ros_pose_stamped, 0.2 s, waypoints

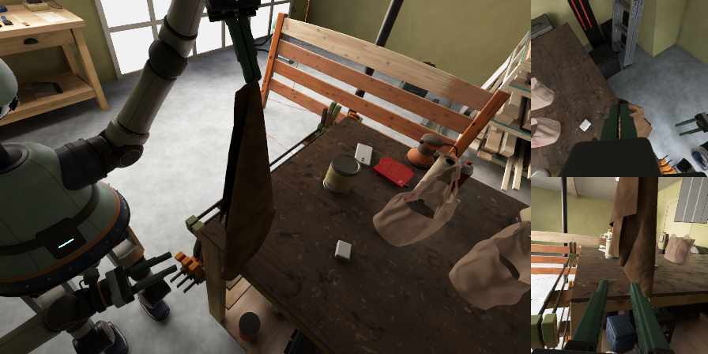R 366 146 1056, 28 96 0, 96 -28 1, 30. L 427 342 1526, 67 -24 -70, -45 -88 -13, 2. Camera 699 22 1714, -39 59 -71, 76 64 12
right_pose: {position: {x: 0.3660, y: 0.1458, z: 1.0559}, orientation: {x: -0.563, y: -0.427, z: -0.568, w: 0.422}}
right_gripper: {position: 0.0299}
left_pose: {position: {x: 0.4266, y: 0.3416, z: 1.5259}, orientation: {x: 0.891, y: -0.240, z: 0.384, w: 0.032}}
left_gripper: {position: 0.0019}

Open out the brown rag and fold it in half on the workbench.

right_pose: {position: {x: 0.3660, y: 0.1459, z: 1.0559}, orientation: {x: -0.563, y: -0.426, z: -0.568, w: 0.422}}
left_pose: {position: {x: 0.4265, y: 0.3415, z: 1.5260}, orientation: {x: 0.891, y: -0.240, z: 0.384, w: 0.032}}
left_gripper: {position: 0.0000}
